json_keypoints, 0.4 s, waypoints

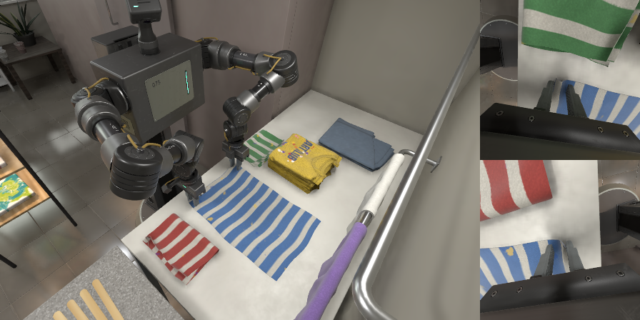R 367 -176 833, 4 0 -100, -100 7 -4, 25. L 386 71 833, 4 0 -100, 100 -7 4, 25. Base. Camera 821 -550 1649, -39 58 -72, 81 59 4
{"right": {"points": [362.3, -176.0, 953.1, 389.4, -177.9, 834.1, 344.8, -174.8, 832.3]}, "left": {"points": [381.4, 71.6, 952.9, 408.9, 69.6, 833.9, 363.7, 72.8, 832.0]}, "base": [0.0, 0.0, 0.000]}

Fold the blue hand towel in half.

{"right": {"points": [366.9, -176.3, 951.9, 389.9, -178.0, 832.7, 353.4, -175.4, 831.2]}, "left": {"points": [386.1, 71.4, 951.8, 410.0, 69.7, 832.7, 372.9, 72.3, 831.1]}}
